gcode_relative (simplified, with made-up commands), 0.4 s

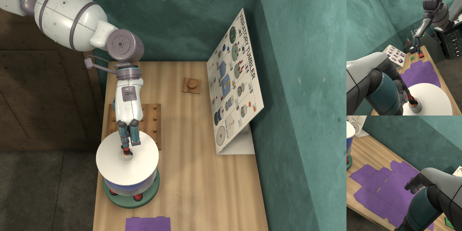R 562 -149 207, 0 -1 -100, 100 0 0, 119, tips 21 -14 152, 30 130 154, 6 130 154. L 700 217 260, -4 -34 -94, -16 93 -33, 0, tips 29 -54 100, 26 -59 153, 9 -55 93. Base. Camera 756 -258 1098, 7 55 -83, 100 -8 3

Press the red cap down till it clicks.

T2 G91 G1 X0.4 Y-0.5 Z5.3
